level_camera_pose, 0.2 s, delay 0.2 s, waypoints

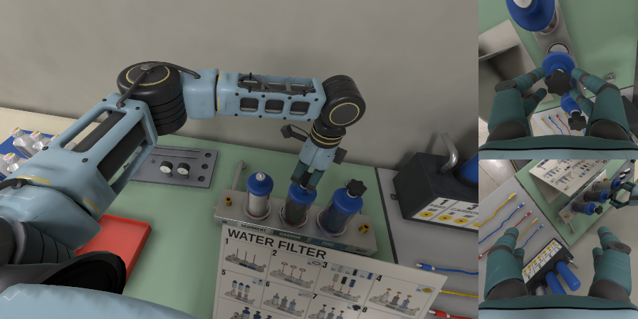R 529 251 31, -37 88 30, -59 -48 65, 112, tips 19 -66 131, 19 66 131, -19 66 131, -19 -66 131. L 168 445 316, 0 100 0, 58 0 82, 36, tips 18 26 131, 19 -26 131, -19 -27 131, -19 26 131. Base. Head 25 50. Camera 1505, 0 76 64, 100 0 0
R632563258463588530441452565112t500500500i500500500m500500500r500500500 L542611329500600500558500582036t500500500i500500500m500500500r500500500 B500500500 E500500

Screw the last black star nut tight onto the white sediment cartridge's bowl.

R632563258463588530440453565112 L542610329500600500558500582037i500499500r500501500 E499500
